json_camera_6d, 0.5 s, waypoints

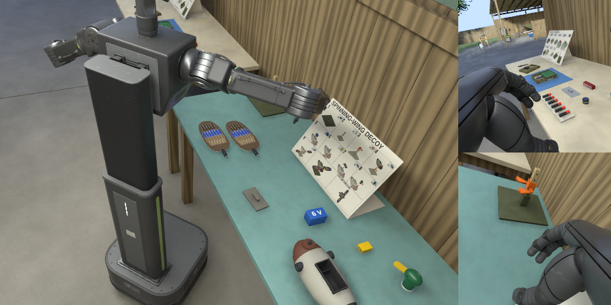R 281 -149 1525, -32 67 67, 18 -66 73, 41, tips 13 12 105, 20 66 106, 5 66 105, -8 34 56, -18 32 49. L -438 -589 1788, 39 33 86, 29 84 -45, 50, tips 12 -7 104, 20 -70 105, 6 -70 105, -8 -34 55, -18 -33 50. Base. Camera 1888, 8 -74 -67
{"right": {"position": [0.281, -0.149, 1.525], "rotation": [-0.929, -0.357, -0.095, 0.177, -0.655, 0.734], "gripper": 0.041, "thumb": [0.013, 0.012, 0.105], "index": [0.020, 0.066, 0.106], "middle": [0.005, 0.066, 0.105], "ring": [-0.008, 0.034, 0.056], "little": [-0.018, 0.032, 0.049]}, "left": {"position": [-0.438, -0.589, 1.788], "rotation": [0.873, -0.428, -0.233, 0.292, 0.842, -0.453], "gripper": 0.050, "thumb": [0.012, -0.007, 0.104], "index": [0.020, -0.070, 0.105], "middle": [0.006, -0.070, 0.105], "ring": [-0.008, -0.034, 0.055], "little": [-0.018, -0.033, 0.050]}, "base": [0.000, 0.000, 0.000]}

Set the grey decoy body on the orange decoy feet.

{"right": {"position": [0.281, -0.149, 1.525], "rotation": [-0.930, -0.356, -0.095, 0.176, -0.655, 0.735], "gripper": 0.042, "thumb": [0.013, 0.012, 0.105], "index": [0.020, 0.067, 0.106], "middle": [0.005, 0.066, 0.105], "ring": [-0.008, 0.034, 0.055], "little": [-0.017, 0.032, 0.049]}, "left": {"position": [-0.438, -0.589, 1.788], "rotation": [0.871, -0.434, -0.230, 0.300, 0.841, -0.451], "gripper": 0.049, "thumb": [0.012, -0.008, 0.104], "index": [0.019, -0.070, 0.105], "middle": [0.006, -0.070, 0.106], "ring": [-0.008, -0.034, 0.056], "little": [-0.018, -0.033, 0.050]}, "base": [-0.055, 0.005, -0.311]}
